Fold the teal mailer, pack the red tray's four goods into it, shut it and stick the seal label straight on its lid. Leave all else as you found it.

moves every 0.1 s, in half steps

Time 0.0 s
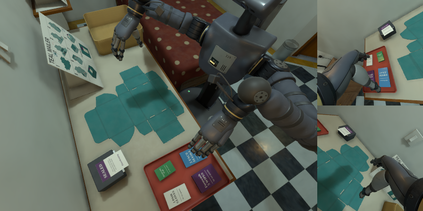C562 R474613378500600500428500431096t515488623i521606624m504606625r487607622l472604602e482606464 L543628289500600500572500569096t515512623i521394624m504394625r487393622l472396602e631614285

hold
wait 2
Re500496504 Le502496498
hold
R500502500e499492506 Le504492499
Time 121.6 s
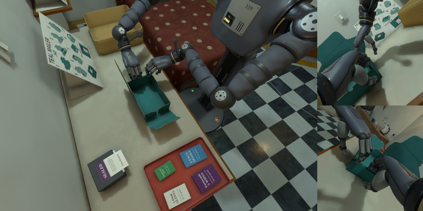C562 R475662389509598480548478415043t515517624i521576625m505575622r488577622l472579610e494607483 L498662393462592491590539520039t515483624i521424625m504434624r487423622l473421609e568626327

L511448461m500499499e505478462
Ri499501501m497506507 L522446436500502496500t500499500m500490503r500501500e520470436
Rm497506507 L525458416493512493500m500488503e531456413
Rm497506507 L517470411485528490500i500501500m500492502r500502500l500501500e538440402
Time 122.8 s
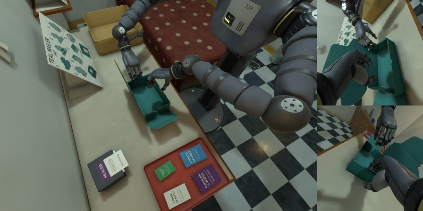C562 R475662389509598480548478415043t515517624i521577626m504574624r488577622l472579610e494607484 L504647354475593474577503436035t515478624i521428625m504427625r487427622l473425609e581582290

L486508434472556478500t500496500i500503500m500501500
Rm497510506 L485518430472552480500t500499500m500503500r500503500l500503500
Ri500499500 L485542428482536486500t500495499i500503499m500501500
L486568432491520491500t501487497i500507498m500504499r500504500l500504500
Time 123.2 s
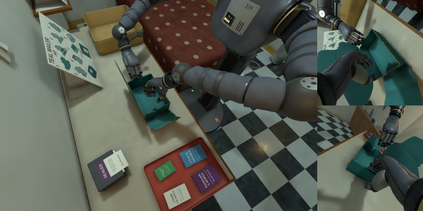C562 R475662389509598480548478415044t515517624i521577625m504575624r488577622l472579610e494607484 L502650340476591466550481415030t516475624i521431625m504429625r487430622l472428609e579569291

Rm496510506 L488582450t499500500i501500500m500502500
L486578470t500493499i500504500m500503500r500503500l500503500
L486562486500502500500t499504502i500499501l500502500e487530508
L487546492t500498500i500501500r500503500l500504500
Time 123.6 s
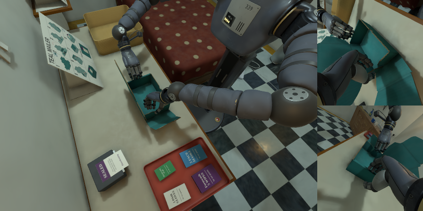C562 R475662389509598480548478415043t515517624i521576625m504574624r488577622l472579610e494607484 L501665333476591465546479414020t515468623i521435625m504432625r488433622l472431609e578577291

Ri500500501 L489526495t501487496i500507498m500505499r500504500l500504500
L491512495t500497500i500503500m500504500r500505500l500505500
Li500502501m500504501r500505500l500505500
Lt499504503i500500502m500503501r500505500l500505500
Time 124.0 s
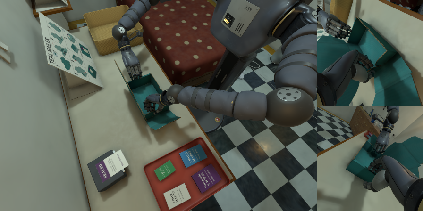C562 R475662389509598480548478415043t515517624i521576626m504575624r488577622l472579610e494608484 L500668333476591465546479414012t515464623i521438625m504436625r487439622l472437609e578578292

Lt500500501i500503500m500504500r500506500l500505500
Lt500497500i500505500m500505500r500506500l500505500
Rm497511506 Lt500495500i500506500m500505500r500506500l500505500
Ri500500499 Lm500505500r500505500l500505500
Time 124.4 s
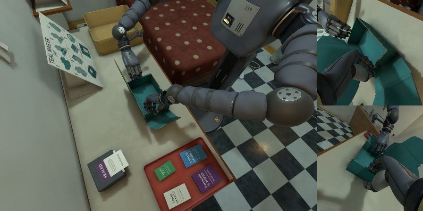C562 R475662389509598480548478415043t515517624i521576626m504575624r488577622l472579610e494608484 L500668333476591465546479414006t515463624i521443626m504441625r487446622l472443609e578578292

Lt500496500i500506500m500505500
Lt500499500i500506500m500505500
Li500501500m500505500
Lt501484494i499508496m500503498r500503499l501503500
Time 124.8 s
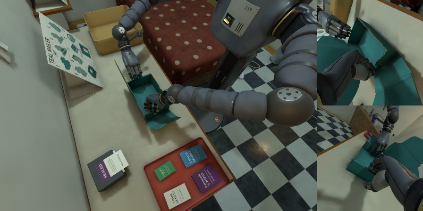C562 R475662389509598480548478415044t515517624i521577625m504575624r488577622l472579610e494608484 L500667333476591465546479414001t515463625i521446627m504447626r487449622l472447609e578578292

L493508495t504469485i498515492m500505496r501504498
Lt506459476i498521488m500508494r501506497
Ri499499501 Lt505462478
Lt505464479i499523489m501509495
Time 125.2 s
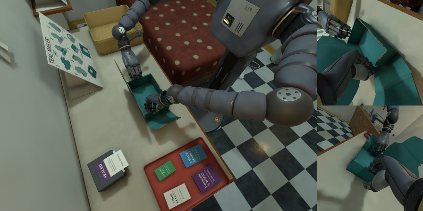C562 R475662389509598480548478415044t515517624i521577625m504575624r488577622l472579610e494608484 L500668333476591465546479414000t515459624i521446626m503447624r487449622l473450609e578578292

hold
hold
L496508498
Ri500499500 L498512498
Rm498510506 L500516500
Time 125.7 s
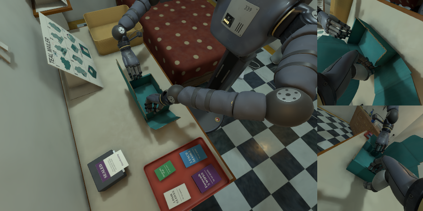C562 R475662389509598480548478415044t515517624i520577626m504576624r488577622l472579610e494608484 L501668333475590465546479413000t516459624i522446626m504447624r487450621l473450609e578579292

L500516498
Ri501498499 L502516498
L502518498
Rm497509506 L502516498
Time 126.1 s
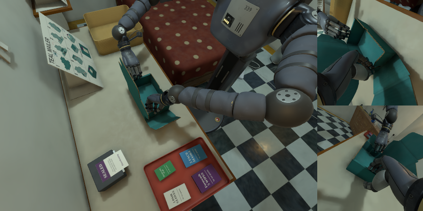C562 R475662389509598480548478415043t515517624i521575625m504576624r488577622l472579610e494608484 L501669334475590465546479414000t516459624i522446626m504448624r487450621l473450609e578579291

Lm501507496r501504498
hold
hold
R496544500i499500500 Lt502480492i499512495m500504499r500502499
R496540500 Lt500501500i500499500m499500500r500500501
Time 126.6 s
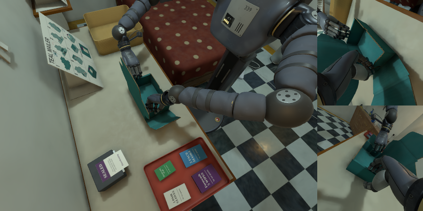C562 R475662389509598480548478415043t515517624i521575625m504575624r488577622l472579610e494608484 L502669334475590465546479414000t516460624i522446626m504447624r487450621l473450609e578579291

R496538500i500501501m497509506 Lt500502500i500498500m500499500r500499500l500498500
R494534499 Lt500499500i500499500l500499500
R494532497i500501500 L496510498t500499500i500499500m500498500r500499499l500498500
R494530497 Lm500499500
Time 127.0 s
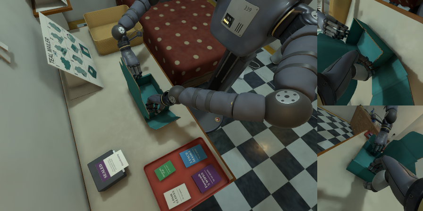C562 R475662389509598481548479415043t515517624i521576625m504575625r488577622l472579610e494607484 L502670334476591465546479414002t515462625i522444626m504446624r487448621l473448609e578580291

R494526497 Lt500509499i500489500m500490500r499484501l500487500
R494524497m497510505 L494500497t500505500i500495500m500495501r500491501l500494500
L498476500t500512500i499490500m500488501r500488500l500487500
L502448498502500498500t500504500i499498499m500496501r501497500l500493500
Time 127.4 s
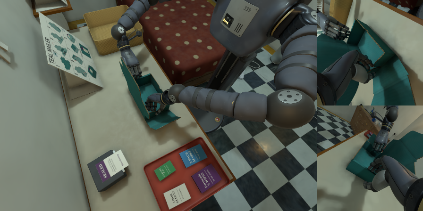C562 R475662389509598483548481414047t515517624i521577625m502582629r488577622l472579610e494607484 L502667334476591465546479414020t515471624i521435626m504436625r487436621l473436610e579578291

R498526498m497509503 L509424491514498498500t500510500i499490499m500490500r500490500l500490500
Rm501498499 L516412484531494494500t500502500i500498500m500498500r500497500l500495500
Ri500500501m502493496 L520420470550492490500t500507500i500493500m500493500r500493500l500491500e582528460
Rm502493496 L522438456562492490500t500503500i500497500m500497500r500497500l500495500
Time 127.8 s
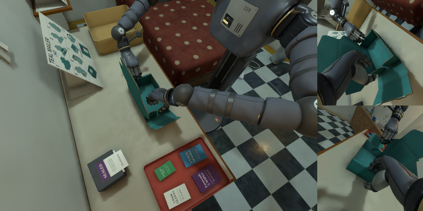C562 R475663389509598483548481414046t515517624i521576625m503581627r488577622l472579610e494607483 L506649331482598489549500413033t515477624i521429625m504429625r487428622l473426610e591576285

Rm502495497 L528456437566494490500t500505500i500495500m500495500r500496500l500495500
Rm501495498 L534468424563498494500r500498500
L541492416548504500500
L545512411530508506500e547540498
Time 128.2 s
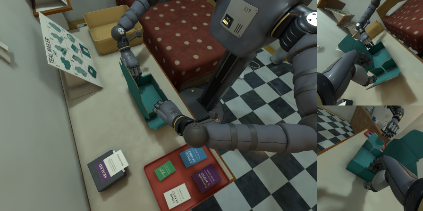C562 R475663388509598483547481414044t515517624i521575625m504578625r488577622l472579610e494607483 L515644316483595528548532419040t515480624i521426625m504425625r487426622l472423610e607589281

Ri499501501m500496499 L546524409521508509500e534530500
Ri499502501 L543530411517508508500e524536505
L532546433515508508500e507550511
Rm501496500 L519560458513506506500e492556517
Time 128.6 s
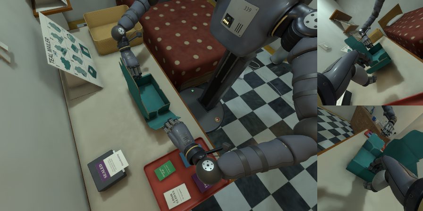C562 R475662388509598483548481414044t515517624i521575625m504577625r488577622l472579610e494607483 L523651301479589540541546421040t515481624i521426625m504425625r487426622l472423610e612597282

Ri500502501 L506560483508504503500e486548518
L498546498504500500500e488536515
Ri500503501 L496526503
Rm500496500
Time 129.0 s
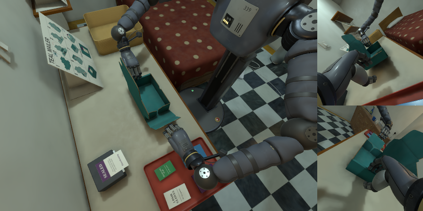C562 R475662388509598483548481414044t515517624i521575625m505577625r488577622l472579610e494607483 L524658300478587543540548422040t515481624i521426625m504425625r487426622l472423610e610605285

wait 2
Ri499503501
Ri499504501
L496504500
Ri500504501m500496500
L496504500
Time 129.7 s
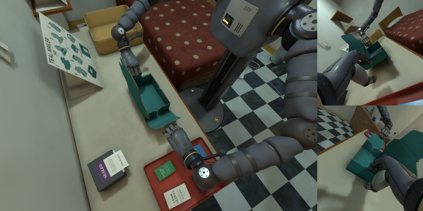C562 R475662389509598483548481414044t515517624i521576626m504577625r488577622l472579610e494607483 L523659300478588543540548422040t515481624i521426625m504425625r487426622l472423610e610605285

hold
Ri500504500
Rm499495499 L496504501
L488510517
Ri500499500 L480518534502500500500
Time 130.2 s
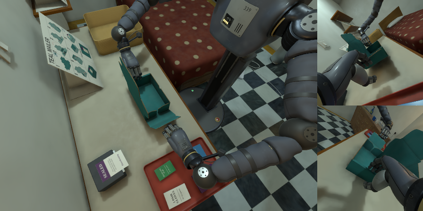C562 R475663388509598483548481414045t515517624i521580626m504575624r488577622l472579610e494607483 L523660301478588543540548422040t515481624i521426625m504425625r487426622l472423610e609606285

Ri500497499m500498501 L474520545504502502500
L472516549506500503500
Rm500499502 L472502549511500505500
Ri500499500 L472488547515500508500e492528515
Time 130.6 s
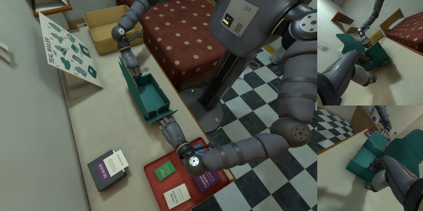C562 R475663388508598483548481414044t515517624i521577625m504574624r488577622l472579610e494607483 L517662311476585547539553425040t515481624i521426625m504425625r487426622l472423610e606610288

Rm500500503 L472482547511500505500
L472482547506500503500
Rm500501503 L472484549
L472488551m500500501
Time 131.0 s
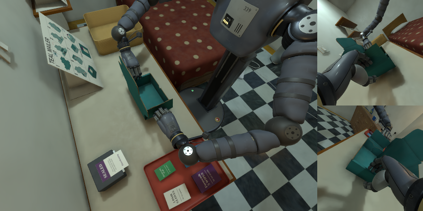C562 R475663388508598483548481414043t515517624i521577625m504574625r488577622l472579610e494607483 L511658322474581552537558428040t515481624i521426625m504426625r487426622l472423610e604614290

Rm499502502 L471494553
Rm499503502 L469502553e479504509
Rm500501499 L472514549e476506513
L476520543494500497500t500499500i500501500
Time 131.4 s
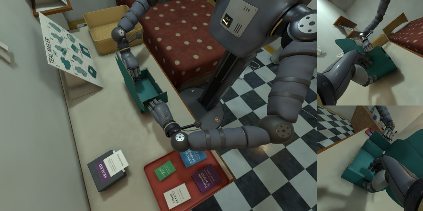C562 R474665389508598485547483414045t515516625i521576625m503577627r488577622l472579610e494607483 L505658333474581552537558428040t515481624i521426625m504426626r487426622l472423610e599615292

L486516533477500489500m500500499
L489504521460500481500
L491498511453500476500
Rt500502499 L493500511451500476500t500502500i500497500m500497500r500498500l500498500e453424488
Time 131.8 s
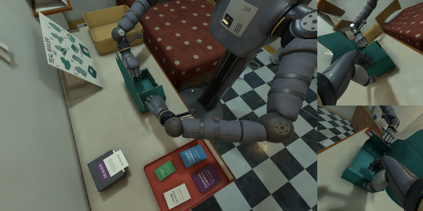C562 R474665389508599485547483414046t515516625i521576625m504576626r488577622l472579610e494607483 L503661337485594531543534416038t515480624i521427625m504427625r487426622l472423610e593607290

Rt501503499 L495506509451500476500
L495514507451500476500t500504500i500495500m499494501r500496500l500497500
Rt501503500 L497524510453500476500i500495500m499493501
L497536508459500477500t500502500m499493502r500499500
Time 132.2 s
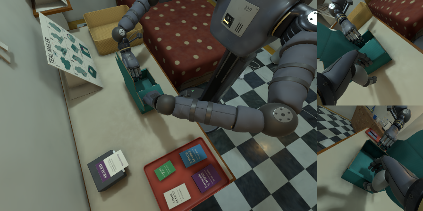C562 R475664389508599485548483414046t515516624i521576625m504576626r488577622l472579610e494607483 L502660337500600497546497411041t515483624i521427625m504427623r487423621l472420610e582592291

Rt501504500 L500548504472500482500i500493501m499492503
L502560498484500486500t500497500i500496501m499496503r500501501l500502500
L505568493489500489500t501494499i500498501m500496503l500503500
L508574487t501487498i500500501m500497503r500504501l500507500
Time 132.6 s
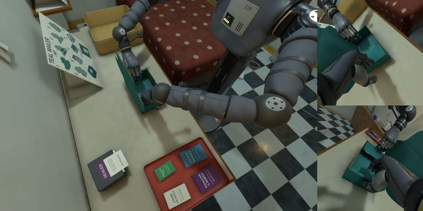C562 R475664390508599485547483414044t515518624i521576625m504576626r488577622l472579610e494607483 L501661339504599486545485412033t515481624i521435622m504431621r488428620l472422610e576590294

L510578481501500494500t502476495i500504501m500499503r500502501e503532504
L511582477512500498500t502474493i500502501m500498504r500501502l500506500e514544500
Rt500499500 L511582475518502498500t503472489i500504500m500498504r499499503l500506500
Rt499498500 L508578481520502500500t502480492i500500503m499495507r499496505l500508500
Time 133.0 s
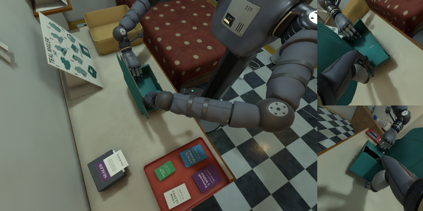C562 R476664389508599485548483414042t516520624i521576625m504576626r488577622l472579610e494607483 L502664337499600495545496411000t516460620i521451617m505445615r488442616l472430610e581594292

L508576483510502497500t502488496i500496504m499492508r499496506
L508574485t501496499i500491506m499491509r499496506l500505500
Rl500499499 L506572487t501502501i501488506m499490509r499497505l500505499
L506572487t500507502i501485507m499489509r499497505
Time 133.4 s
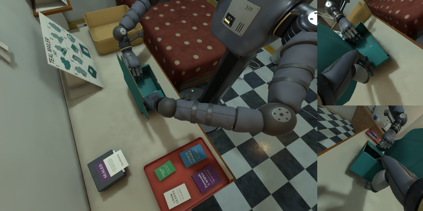C562 R476663389507599485548483414044t515518624i521576625m504576626r488577622l472580609e494607482 L502664337495600501544503410000t515462621i520453618m505447616r488446617l472437609e584597291

Rl501498500 L506572485
L506570483i501485507
Lt502487496i501492505m499492508
Lt504473488i500499501m500496506
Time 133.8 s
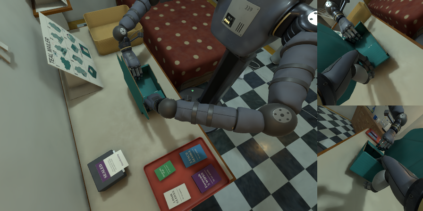C562 R476663389507599485548483414044t515518624i521576625m504576626r488577622l473579609e494607483 L503664336495600501544503410000t515465622i520453619m505447617r488447618l472439609e584597291

L503570488498498488500t505468484i500504499m500498505
Lt504478490i500500501m500496506r499495504l500501500
L505572489t503488495i500496503m499494507
L505574489t503496498i501492504m499492507r499495504l500502500
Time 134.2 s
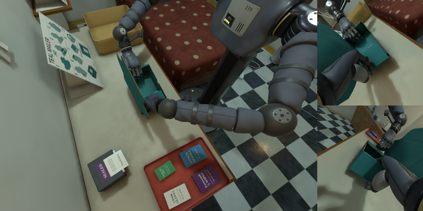C562 R476663389507599485548483414044t515518624i521576625m504576626r488577622l473579609e494607483 L503664336495600501545503411000t513459621i521453619m505450617r488449618l472440609e584597291

L503576490t502503501i501488506m499490508r499495504l500502500
L503578492t501506502i501486506m499489508
R489510495500500498500 L489508495500500498500i502487506m499490507r500496502
Rl500499500 L489508495t501503501i502486506m499490506r499494503
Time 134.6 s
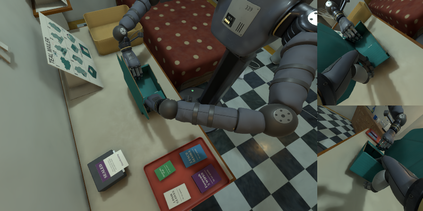C562 R476663389507599485548483414044t515518624i521576625m504576626r488577622l473579609e494607483 L503664335494600501545503411000t513465622i521453619m505450617r488450618l472442609e586597290

L486512500t501503501i501489504m500493504r500494502l500497501
Rl500501500 Lt500504501i501490503m500493504r500493501l500495501
R504496500t501506500 Lt500503501m500493504l501495500
Rt501507500l500501500 Lt500501501i500489503m500492505r500494501
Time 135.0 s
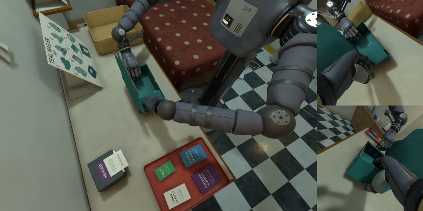C562 R475664389507599485548483414050t514512624i521576625m504576626r488577622l473579609e494607483 L501664334494600501545503411010t514469624i522445623m504444622r488441621l472438609e585597291

R499504496t501509500 Li500490503m499492505l500498500
Rt501505500 Li499489503m499490505r500496501
R498504498504500502500t500507500i500498500m500498500r500494500l500494500 L503510504504500499500i499488503m499489505r499496501
R494506499509498505500t500512499i500496500m500497499 L508506503510500497500t501499500i499488503m499488505r499496501
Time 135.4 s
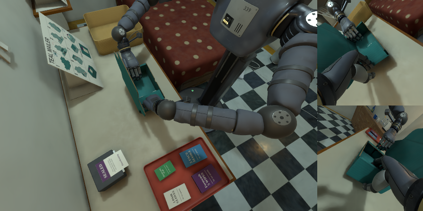C562 R474664389507599486548485414049t515512625i521576625m504576626r488576622l473578609e493607483 L502663334494600501545504411012t514469625i521442624m504442624r488437622l472436609e585597290

R490508501515498506500i500496500m500497499 L508502503516500498500t501505500i499483502m500483504r500493500l500494500
R488508502515500508500t500504500i500502500m500502500r500505500l500505500 L507502505518500500500t501502500i500486502m500486504r500499500l500497500
R492508503513500508500 L507500505520500502500t500506500i501485501m500484502r500496499l500493500
R493510505511498505500t499501500i500502500m500502500r500504500l500504500 L503500504519500506500t500501500i501494500m500492501r500501500l500499500
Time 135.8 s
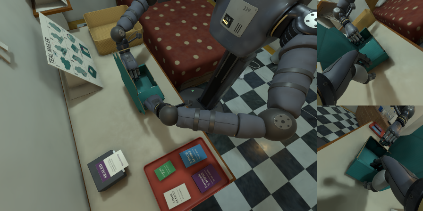C562 R472666390502600497549496413044t515517625i521575625m504576625r488576622l473578609e492605480 L503663335494599513545515412031t515472625i520425627m504427628r487433622l472431610e589600290

R493512507 L500498504519500508500t500506500i501500499m501491499r500495500l500495500e514520502
R493514509502500502500t500503499m500499500r500499500l500499500 L498496504519500508500t500502500i500507499m501497499r500498500l500498500
R495514509t500505499i500499500r500497500l500498500 L498496504521500511500t500505500i500504499m501495498r500495500l500495500
R497514510t501509499i500496500m500498500r500495500l500495500 L500498504519500510500m500498499
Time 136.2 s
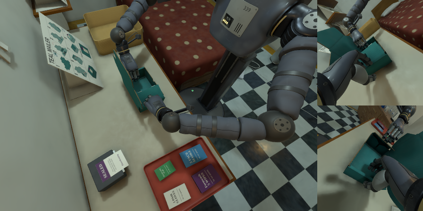C562 R471668392500600499550500413041t515520624i521575625m504576625r488576622l473578609e492605480 L502661336487595527544530415037t515476625i521428626m505421626r487429622l472427610e592605290

R497514510t501518497i500491499m500495499l500496500 L500496504519500508500t500505500i500498500m500497499r500496500l500496500
R495514509t503529491i500484497m500492498r500496500l500496500 L498496502519500508500t500503500m500499500
R495510505t503527490i500486496m500492498 L498500502513500508500m500501500
Rt499486503i500505501m500501501r500501500l500501500 Lm499502500
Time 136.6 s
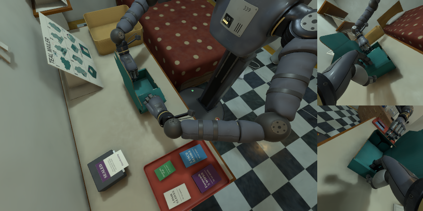C562 R470671394500600499549500413008t517542619i521563623m504568624r488570622l472573609e492606480 L502660337481590539541543420042t515480624i521426626m505420625r487425622l472423610e594610292

R500500500t498475506i500510502r500501500l500501500 L500500502m499503500
Rt497472506i500510503 Lm500504500
Rt499491502i500503501 Lm500504500
Rt500502500
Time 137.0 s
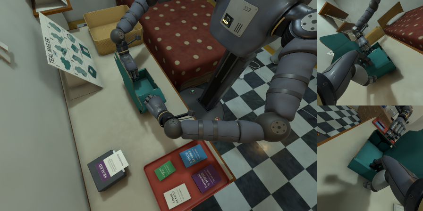C562 R470671394500600499550499413041t514516625i521573626m504572625r488572622l472574609e492606480 L502660338480590539541544420040t515481624i521426626m504424625r487425622l472423610e594611292

R502500500i500498499 Li501500500
R504498502 L502500500
L504500502
R502500502 Li500499500
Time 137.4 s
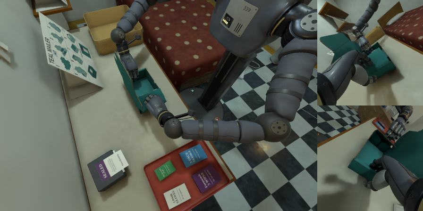C562 R470671394500600499550500413035t515521625i521571625m504572625r488572622l472574609e493606481 L502660338481590539541544420040t515481624i522426626m504426625r487425622l472423610e594611292

hold
hold
R501506494502498500500t500503500i500499500m500498500r500498500l500498500
R499512490t500510500i500492500m500491500r500491500l500491500
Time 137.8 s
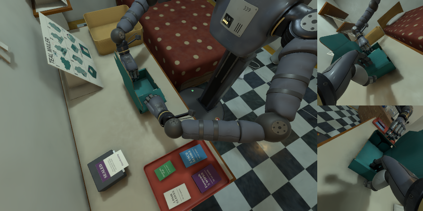C562 R470671394500600500550500413034t515522625i521571625m504571625r488571622l472573609e492606480 L502660338481590539541544420040t515481624i521426625m504426625r487425622l472423610e594611292

R499510492t500512500i500489500m500488500r500489500l500489500
Rt500506499i500498500m500499500r500495500l500495500 Li499499499
Rt502518494i500491497m500496498r500496500l500496500 L500500500
Rt500504499i500498500m500498500
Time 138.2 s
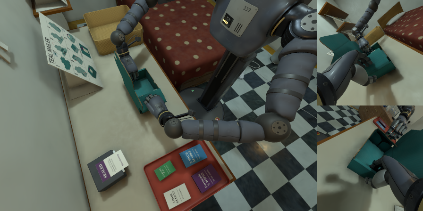C562 R470672393500600500550500414014t516535623i521563625m504564625r488562622l472564609e492607479 L502660338481590539541544420040t515481624i521425625m504426625r487425622l472423610e594611292

Rt501514496i499491498m500493499 Li500500501
R500500498500500498500t503524489i499486495m501492497r500496500l501496500
Rt503528485i499484493m501492496
Rt502521490i500488495m500494497r500496498 Li501501500
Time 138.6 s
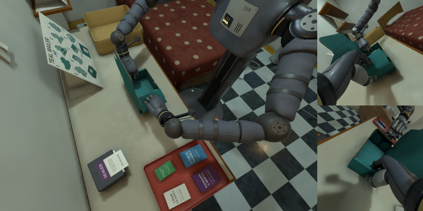C562 R470672393501600500550500414004t516540622i521559624m504559624r488559622l473560609e492607479 L502660338481590539541544420040t515481624i521425626m504426625r487425622l472423610e594611292

Rt502517492i500489496m500494498r500495498l500498500
Rt503527486i499483493m500491497r500494498
Rt504528485r501495498
Rt504530483i499482492r501495498l500498499
R500500500t504531483m501491496
